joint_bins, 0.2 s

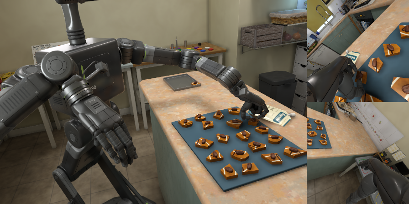R joints 66 64 -40 130 -113 98 -127, 402 -268 1132, 0 0 -100, 100 0 0, 96, tips 15 -12 123, 21 106 124, 4 106 125, -13 107 122, -28 104 102. L joints 67 48 -72 85 38 -78 77, 581 346 936, 0 0 -100, -80 -61 0, 16, tips 17 -25 106, 17 -69 108, 6 -43 74, -10 -40 66, -21 -39 59. Torso joints 353. Base. Camera 773 -568 1458, -56 72 -42, 81 57 -10

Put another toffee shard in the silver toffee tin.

128 128 128 128 128 128 128 255 128 128 128 128 128 128 128 128 128 128 128 128 128 128 128 127 128 128 128 127 129 128 26 128 128 128 129 129 128 128 128 128 128 128 128 128 128 128 128 128 128 128
